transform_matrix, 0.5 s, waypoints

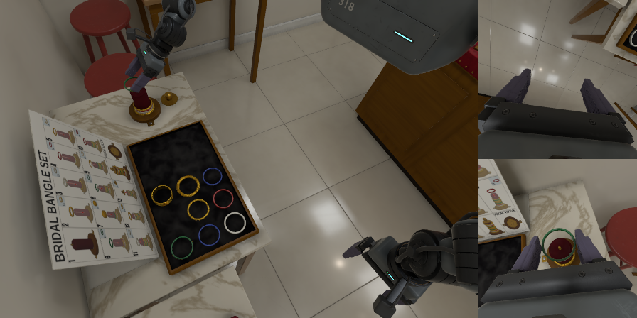R 420 -533 158, 71 -24 -67, -32 -95 0, 64. L 376 326 228, 3 -4 -100, -12 -99 3, 94. Base. Camera 643 169 829, -37 -33 -87, -73 68 5
right matrix: 0.630 -0.322 0.707 0.420 -0.215 -0.947 -0.240 -0.533 0.746 -0.001 -0.665 0.158; gripper: 0.064
left matrix: 0.992 -0.121 0.029 0.376 -0.120 -0.992 -0.036 0.326 0.033 0.032 -0.999 0.228; gripper: 0.094
base: 0.000 0.000 0.000

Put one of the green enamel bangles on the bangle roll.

right matrix: 0.630 -0.321 0.707 0.416 -0.214 -0.947 -0.239 -0.531 0.746 -0.001 -0.665 0.106; gripper: 0.059
